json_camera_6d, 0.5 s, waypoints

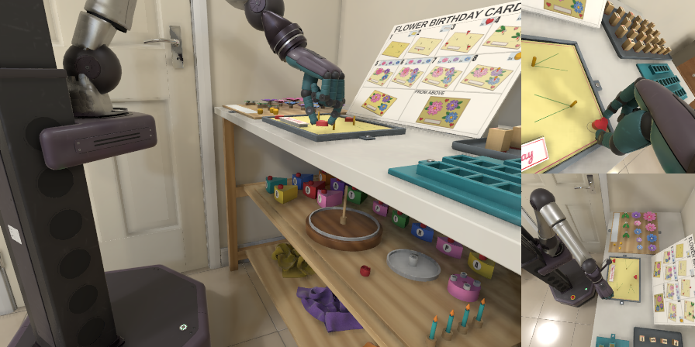R 125 -111 592, 5 95 30, 89 10 -45, 10, tips 15 29 125, 15 63 125, 7 44 71, -10 41 63, -22 40 57. Base. Camera 901, 0 -95 -31
{"arm": {"position": [0.125, -0.111, 0.592], "rotation": [0.461, -0.285, 0.840, 0.886, 0.098, -0.453], "gripper": 0.010, "thumb": [0.015, 0.029, 0.125], "index": [0.015, 0.063, 0.125], "middle": [0.007, 0.044, 0.071], "ring": [-0.010, 0.041, 0.063], "little": [-0.022, 0.040, 0.057]}, "base": [0.000, 0.000, 0.000]}

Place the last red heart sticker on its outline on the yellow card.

{"arm": {"position": [0.126, -0.104, 0.594], "rotation": [0.464, -0.281, 0.840, 0.885, 0.101, -0.455], "gripper": 0.000, "thumb": [0.015, 0.032, 0.125], "index": [0.015, 0.061, 0.125], "middle": [0.007, 0.044, 0.072], "ring": [-0.010, 0.041, 0.063], "little": [-0.021, 0.040, 0.057]}, "base": [0.000, 0.000, 0.000]}
